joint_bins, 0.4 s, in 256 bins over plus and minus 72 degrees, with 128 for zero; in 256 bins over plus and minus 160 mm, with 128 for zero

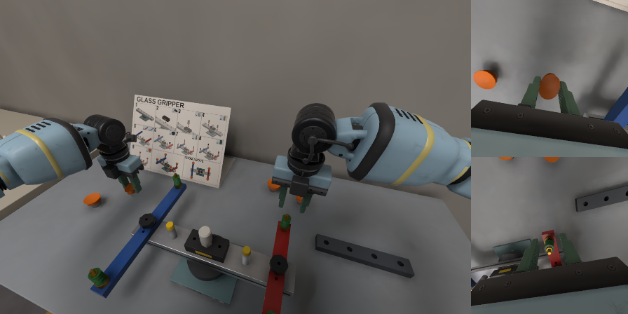R joints 112 34 -84 103 -90 95 -92, 482 -137 167, 0 0 -100, -33 -94 0, 39. L joints 107 40 -89 66 87 -85 8, 615 333 89, 0 -1 -100, -31 -95 0, 34. Torso joints 436. Base. Camera 183 1 541, 79 0 -61, 0 -100 0

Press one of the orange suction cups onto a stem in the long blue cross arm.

122 128 125 103 121 122 103 161 138 120 133 134 131 114 142 68 128 128 128 128
